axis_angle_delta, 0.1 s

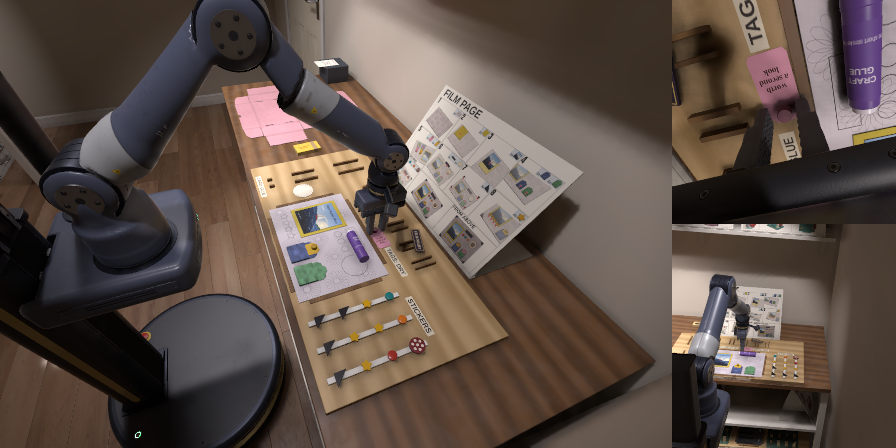R 593 -85 31, 0 0 -100, -100 -4 0, 25. Base. Camera 307 -550 594, 25 65 -72, 94 -35 1

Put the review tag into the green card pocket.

position: 0.0 0.0 0.0; gripper: 1.0
base: 0.0 0.0 0.0
